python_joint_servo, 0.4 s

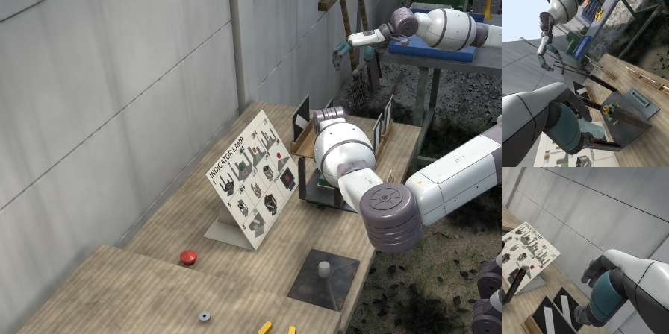R joints 32 64 -13 115 64 -43 7, 693 -355 1097, 39 18 -90, 82 38 43, 53, tips 22 22 153, 33 94 155, 9 95 154. L joints 82 53 -79 114 79 -41 -40, 650 72 1003, 40 -8 -91, 0 100 -9, 19, tips 21 -35 153, 33 -75 155, 9 -73 154. Torso joints 532. Base. Camera 170 1526 2029, 37 -73 -57, -91 -41 -6
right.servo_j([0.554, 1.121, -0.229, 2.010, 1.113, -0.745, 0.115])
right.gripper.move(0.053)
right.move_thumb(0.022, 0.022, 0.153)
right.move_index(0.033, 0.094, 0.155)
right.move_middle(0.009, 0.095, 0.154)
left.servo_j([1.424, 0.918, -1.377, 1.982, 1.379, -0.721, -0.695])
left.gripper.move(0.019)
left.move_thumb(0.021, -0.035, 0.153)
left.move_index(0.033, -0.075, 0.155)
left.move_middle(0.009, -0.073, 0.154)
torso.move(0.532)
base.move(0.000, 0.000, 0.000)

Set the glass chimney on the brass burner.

right.servo_j([0.553, 1.121, -0.230, 2.011, 1.112, -0.745, 0.116])
right.move_thumb(0.022, 0.021, 0.153)
right.move_index(0.033, 0.095, 0.155)
right.move_middle(0.009, 0.094, 0.154)
left.servo_j([1.411, 0.749, -1.404, 1.945, 1.187, -0.735, -0.505])
left.gripper.move(0.004)
left.move_thumb(0.022, -0.049, 0.149)
left.move_index(0.032, -0.067, 0.152)
left.move_middle(0.009, -0.068, 0.152)
